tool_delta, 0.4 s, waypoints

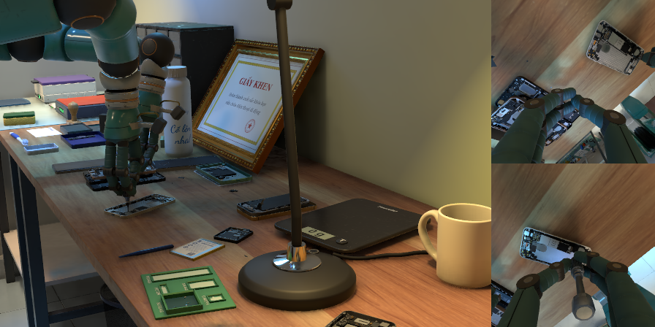R -222 339 1187, 0 100 0, -31 0 -95, 4, tips 0 -10 145, 12 9 146, -12 13 145. L -231 335 1341, -20 95 -23, -33 -29 -90, 0, tips 0 6 145, 12 -4 146, -12 -3 146. Base. Camera 391, -1 25 97, 100 2 0

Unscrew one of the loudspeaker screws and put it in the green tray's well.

R499500495500500500496t500514493i500495498m500483492 L500500500t500498499i500502499m500502500 B500500500
